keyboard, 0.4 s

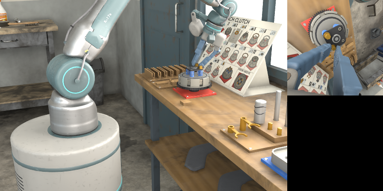R 200 332 1406, -38 91 18, -83 -42 36, 13. Base. Camera 437, -1 31 95, 100 3 0

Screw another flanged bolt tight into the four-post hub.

> a2 r14 s2 q11
